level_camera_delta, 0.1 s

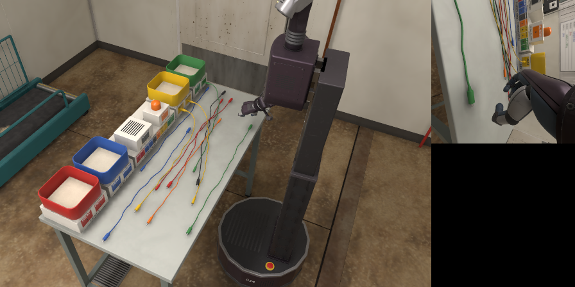R 204 1191 1413, 8 85 52, -99 11 -2, 16, tips 14 19 91, 14 59 92, 6 37 62, -8 34 55, -18 33 50. Base. Camera 1262, 3 70 71, 100 -4 0

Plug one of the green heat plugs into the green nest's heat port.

R509520492505527507501t500500500i500500500m500499499r500500500l500500499 B500500500
